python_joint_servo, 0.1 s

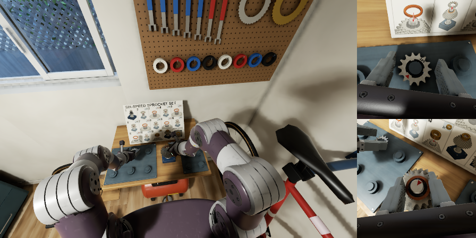R joints -12 14 73 77 135 35 16, 484 -10 120, 53 52 -67, 70 -71 0, 42. L joints 15 33 80 47 -45 -33 -162, 550 229 33, 72 -21 -67, -28 -96 0, 72. Torso joints 855. Base. Camera 23 -11 844, 69 -10 -71, -15 -99 0
right.servo_j([-0.205, 0.239, 1.269, 1.337, 2.364, 0.604, 0.272])
right.gripper.move(0.042)
left.servo_j([0.256, 0.580, 1.401, 0.828, -0.781, -0.577, -2.828])
left.gripper.move(0.072)
torso.move(0.855)
base.move(0.000, 0.000, 0.000)

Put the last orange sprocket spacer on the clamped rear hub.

right.servo_j([-0.205, 0.243, 1.271, 1.334, 2.367, 0.603, 0.270])
right.gripper.move(0.037)
left.servo_j([0.253, 0.603, 1.395, 0.813, -0.776, -0.577, -2.831])
